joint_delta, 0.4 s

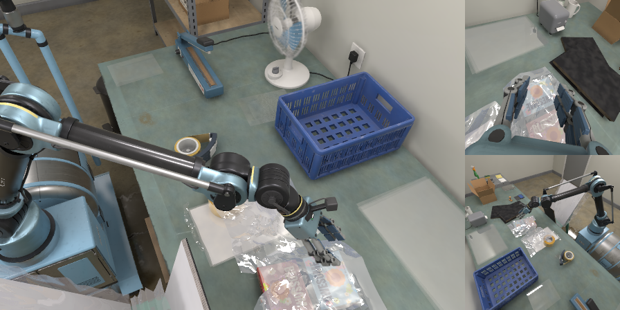R joints -59 33 109 -12 49 -162, 788 795 222, 47 48 -74, 71 -70 0, 60. Camera 1052 406 1071, -58 26 -77, 41 91 0

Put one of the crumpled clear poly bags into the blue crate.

R506544552502500498500
